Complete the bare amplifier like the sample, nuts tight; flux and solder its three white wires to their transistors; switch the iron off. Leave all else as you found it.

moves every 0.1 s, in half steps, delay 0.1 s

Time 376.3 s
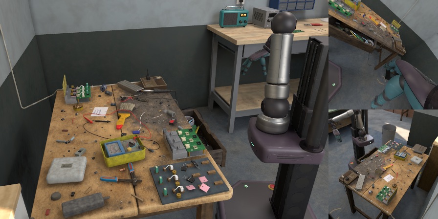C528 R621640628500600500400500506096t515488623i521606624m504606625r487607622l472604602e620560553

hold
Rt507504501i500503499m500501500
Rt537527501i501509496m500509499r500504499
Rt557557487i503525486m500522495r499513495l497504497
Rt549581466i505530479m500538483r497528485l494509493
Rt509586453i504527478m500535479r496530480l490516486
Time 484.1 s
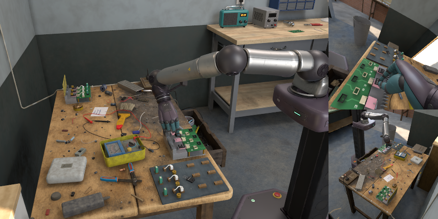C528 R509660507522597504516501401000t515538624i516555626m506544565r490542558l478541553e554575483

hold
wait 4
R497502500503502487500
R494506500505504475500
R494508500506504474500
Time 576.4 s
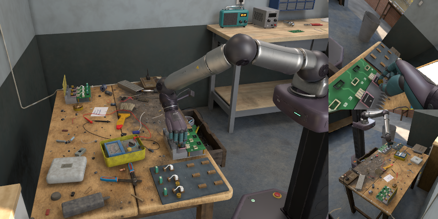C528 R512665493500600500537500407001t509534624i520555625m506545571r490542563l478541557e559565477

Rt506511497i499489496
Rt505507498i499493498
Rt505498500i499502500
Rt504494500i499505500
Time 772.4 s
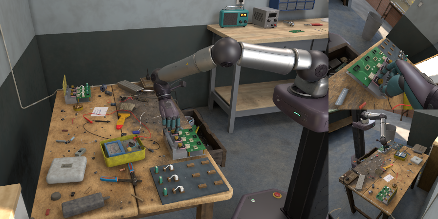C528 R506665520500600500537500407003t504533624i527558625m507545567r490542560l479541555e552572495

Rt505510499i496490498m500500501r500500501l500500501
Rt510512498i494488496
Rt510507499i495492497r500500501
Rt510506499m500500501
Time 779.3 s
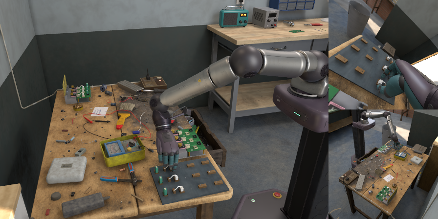C528 R503672466500600500526500403012t515528625i515565625m507544574r490540566l479539559e562571468

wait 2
Rt500507500i500495500
hold
Rt500507500i501494500
Rt500506499i501494500
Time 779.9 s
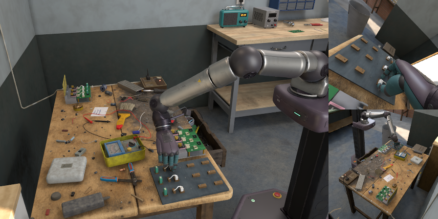C528 R503672466500600500526500403004t515533625i515561626m507544574r490540566l479539560e561572468

Rt500501499i501495500
Rt500503499i500498499
Rt500508498i500494498m500500499r500500499l500500499
Rt501513496i501491496m500500497r500500497l500500497
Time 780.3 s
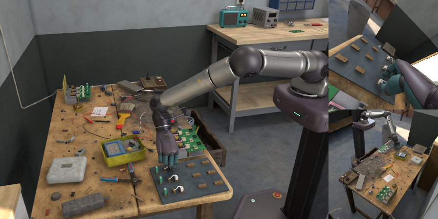C528 R503672466500600500526500403002t515534625i516558626m507544574r490540566l479539559e561572468

Rl501500497
Ri502490497m500500497r500500497
Rm500500497r500500497l501501498
Rt501511497m500500497l500500498
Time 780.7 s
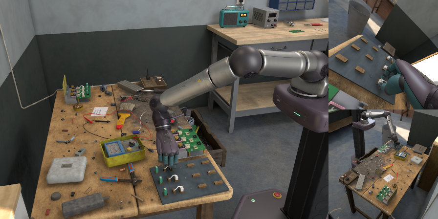C528 R503672466500600500526500403000t515536624i516558626m507544571r491540562l479539556e561572468

Rm500500497r500500497l500500498
Ri501490496m500500497l500500498
Rm500500497r499500497l500501498
R502498501
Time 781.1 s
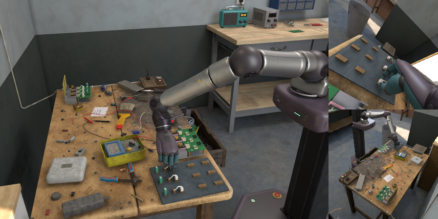C528 R503672466500600500526500403000t515535625i516558625m507544567r491540559l479540554e561572468

R502494501m500500497r500501498l500501498
R502486501
R502472501
R505456504m500501499r499501499l500501499
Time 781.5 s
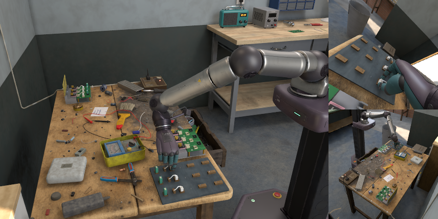C528 R503671466500600500526500403000t515536625i516558625m507544564r490541557l478541551e562571468

R509440511
R522430524498502499500
R534428540r500502499
R553438558498504499500
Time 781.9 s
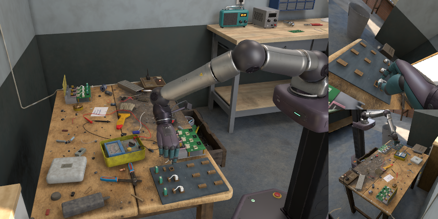C528 R504664467500600500526500403001t515536625i516558625m507545563r490542556l478542551e563566467

R567454576498506499500
R581476587498506499500
R585492594496508499500
R582508591
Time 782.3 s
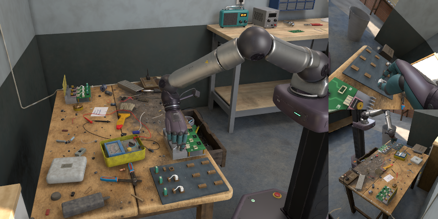C528 R513656477500600499523499403001t515536625i516558625m507545563r490543555l478542551e567556468

R575520582497506497500
R559528566498504499500
R542532546
R526530528500502500500
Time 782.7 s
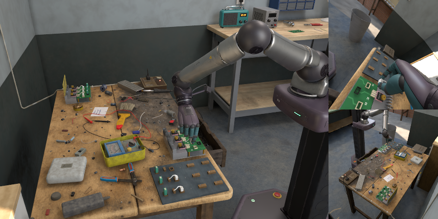C528 R525658490501600497520497402001t515536625i516558625m507545563r490543555l478542551e566553472

R514524514
R508516506
hold
hold
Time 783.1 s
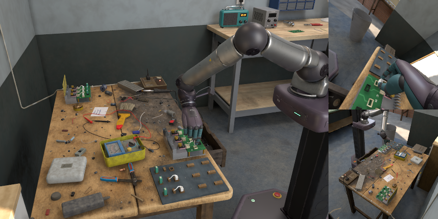C528 R528662494501600497519497402001t515536625i516558625m507545563r490543555l478542551e565555473

hold
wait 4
R500504503497502497500
R499510504493504496500
R500512506
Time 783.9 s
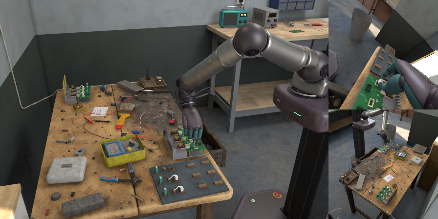C528 R528663494502600496518496402001t515536625i516558625m507545563r490543555l478542551e564556474

R502512504
R502510501
R503508500
R502508501
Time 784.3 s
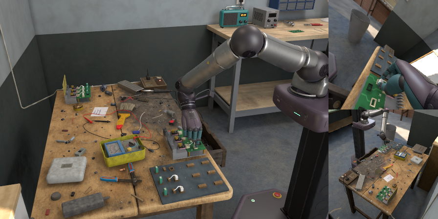C528 R528665494502600494517494402001t515536625i516558625m507545563r490543555l478542551e563557475

R502508501
hold
hold
hold
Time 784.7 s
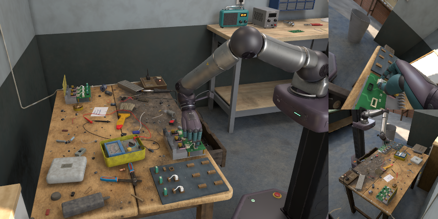C528 R528666494502600494517494402001t515536625i516558625m507545563r490543555l478542551e562558475

Rt501509498i501493498
Rt500503499i500498499
Rt500499500i500501500
Rt500497500i500503500
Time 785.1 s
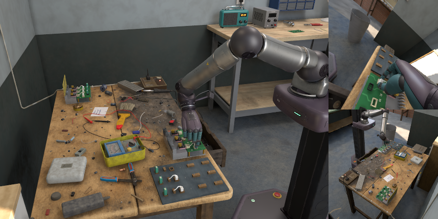C528 R528666494502600494517494402002t515535625i516559625m507545563r490543555l478542551e562558475

Rt500495500i499505500
Rt500494499i499506500m500498503r500498504l500499504
Rt500496499i499503500m500499503r500499503l500499503
Ri500501500m499499507r500498506l501498505
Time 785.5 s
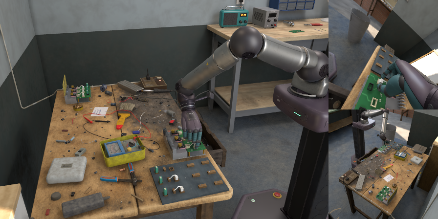C528 R528666494502600494517494402010t515529624i515565625m507544565r490542558l478541553e562558475

Rm499500505l500499502
Rt500501500r500500502l500500502
R502498501m500500502r500500502l500500502
R502494501m500500502r500500502
R502488501m500500502
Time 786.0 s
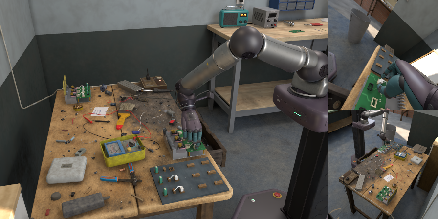C528 R528666494502600494517494402010t515529624i515565625m506543571r490541563l478540557e562558475

R502482501502496501500m500500502r500500502l501500502
R501480498506494502500m500500502r500500502
R500482497509490505500m500500502
R501488496510490503500r500499501e515496473
